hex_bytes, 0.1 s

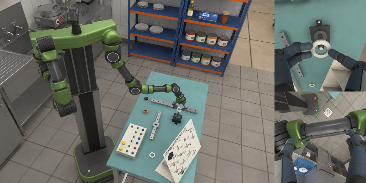R -461 792 1013, 0 100 0, 42 0 -91, 126, tips 0 -75 146, 12 74 147, -12 74 147. L 424 1456 1358, 2 100 0, 87 -2 -49, 34, tips 0 26 130, 12 -24 131, -12 -25 131. Base. Camera 2451, 2 68 74, 100 -3 0

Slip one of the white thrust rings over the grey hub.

8008008008008008000008008008008008008008008008008037FC81E800800800D94800800800800800800800800800800800800
